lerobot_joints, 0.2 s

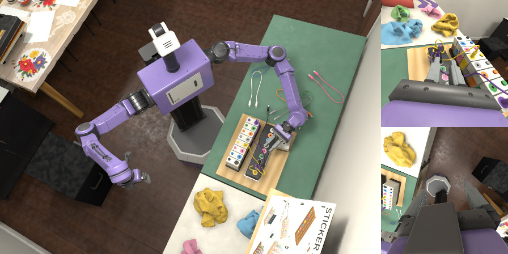R joints 154 66 52 91 -7 -147 101, 443 -420 1208, 0 0 -100, -36 -93 0, 94. L joints 67 61 102 82 129 68 -107, 573 203 954, 14 -90 -41, -99 -15 -1, 25. Torso joints 749. Base. Camera 901 -167 2490, -39 6 -92, 51 84 -17
{"right_j1.pos": 154.4, "right_j2.pos": 66.3, "right_j3.pos": 51.8, "right_j4.pos": 90.7, "right_j5.pos": -7.4, "right_j6.pos": -146.7, "right_j7.pos": 100.9, "right_grip.pos": 100, "left_j1.pos": 66.8, "left_j2.pos": 60.6, "left_j3.pos": 101.5, "left_j4.pos": 82.3, "left_j5.pos": 129.3, "left_j6.pos": 68.2, "left_j7.pos": -106.8, "left_grip.pos": 26, "t1.pos": 748.9, "forward.pos": 0.0, "left.pos": 0.0, "turn_left.pos": 0.0}

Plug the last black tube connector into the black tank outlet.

{"right_j1.pos": 154.3, "right_j2.pos": 66.3, "right_j3.pos": 51.8, "right_j4.pos": 90.7, "right_j5.pos": -7.5, "right_j6.pos": -146.7, "right_j7.pos": 100.9, "right_grip.pos": 100, "left_j1.pos": 70.4, "left_j2.pos": 81.2, "left_j3.pos": 99.5, "left_j4.pos": 107.0, "left_j5.pos": 120.5, "left_j6.pos": 54.9, "left_j7.pos": -82.6, "left_grip.pos": 26, "t1.pos": 748.9, "forward.pos": 0.0, "left.pos": 0.0, "turn_left.pos": 0.0}
